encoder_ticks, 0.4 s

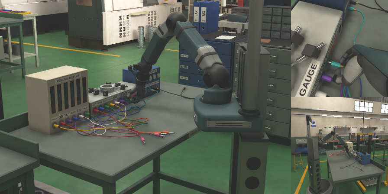R joints 51 45 97 17 95, 476 -454 30, 67 13 -73, -52 -62 -59, 11, tips 15 28 107, 18 64 108, 7 44 67. Torso joints 665. Base. Camera 295 1942 767, 4 -96 -28, -100 -4 0
2623,2564,3149,2243,3128,11,15,28,107,18,64,108,7,44,67,665,0,0,2048

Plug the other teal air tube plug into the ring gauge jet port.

2628,2551,3178,2228,3123,8,17,30,106,18,63,107,7,44,74,665,0,0,2048
